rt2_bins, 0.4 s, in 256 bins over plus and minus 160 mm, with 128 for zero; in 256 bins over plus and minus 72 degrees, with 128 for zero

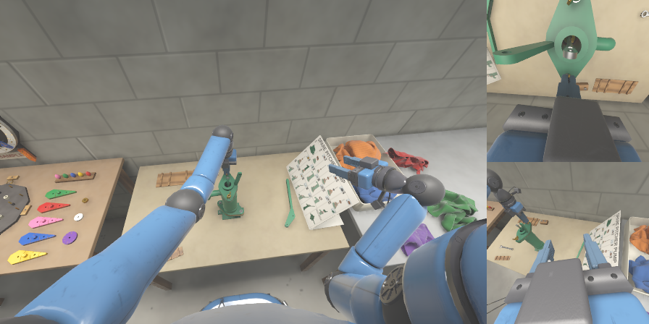R 475 -376 509, 79 36 -50, 42 -91 0, 60. L 652 5 294, 0 0 -100, 9 100 0, 3. Base. Camera 106 -9 1024, 63 -7 -78, -11 -99 0

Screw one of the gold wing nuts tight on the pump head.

0 128 128 128 128 128 128 95 128 128 128 128 128 128 139 128 128 128
